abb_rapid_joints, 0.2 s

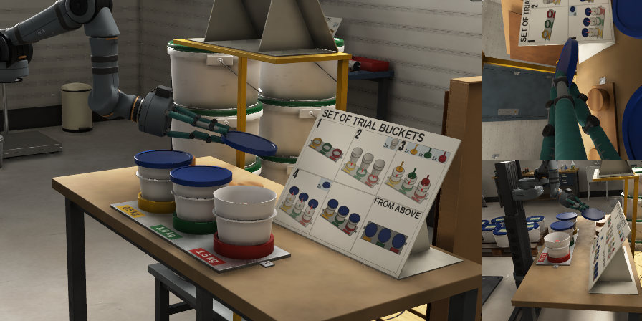R joints 13 45 57 121 10 -89 57, 590 -485 189, 73 -65 -23, -66 -57 -49, 20. Torso joints 803. Base. Camera -442 -2096 606, 54 80 -25, 83 -56 2
MoveAbsJ [12.7,45.4,57.1,120.5,9.5,-88.9,57.2], vmax, fine, tool0;
g_MoveTo 20.4;
Set_torso [802.7];
Set_base [0.0,0.0,0.0];

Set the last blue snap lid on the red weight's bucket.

MoveAbsJ [21.3,46.9,58.6,117.9,-3.0,-93.2,60.1], vmax, fine, tool0;
g_MoveTo 11.8;
Set_base [0.0,0.1,0.0];
